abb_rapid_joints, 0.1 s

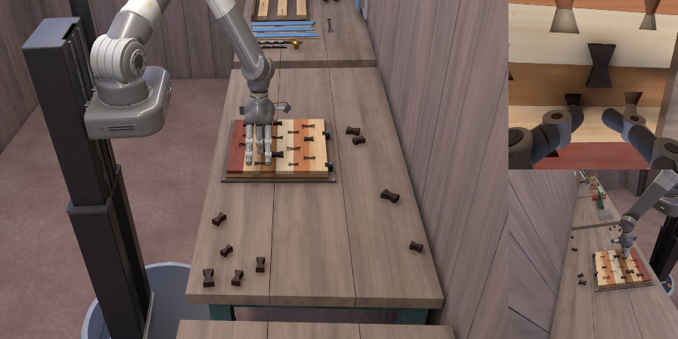R joints -66 58 -42 124 64 38 52, 428 170 67, -1 -7 -100, -8 -99 8, 19, tips 0 -22 176, 30 122 159, 0 20 178, -30 125 157. Torso joints 956. Base. Camera 419 -1309 1077, -1 80 -60, 100 -2 -4
MoveAbsJ [-65.7,58.0,-41.8,123.5,64.1,38.2,52.1], vmax, fine, tool0;
g_MoveTo 19.0;
Set_thumb [0.0,-22.5,175.7];
Set_index [30.3,122.5,159.0];
Set_middle [0.0,19.8,177.7];
Set_ring [-30.3,124.8,156.8];
Set_torso [956.3];
Set_base [0.0,0.0,0.0];

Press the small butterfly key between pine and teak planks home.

MoveAbsJ [-65.4,58.4,-41.6,123.2,64.4,38.0,52.0], vmax, fine, tool0;
g_MoveTo 19.6;
Set_thumb [0.0,-22.6,176.1];
Set_index [30.3,125.5,156.0];
Set_middle [0.0,20.2,177.8];
Set_ring [-30.3,124.8,156.6];
Set_base [-0.1,0.0,0.0];
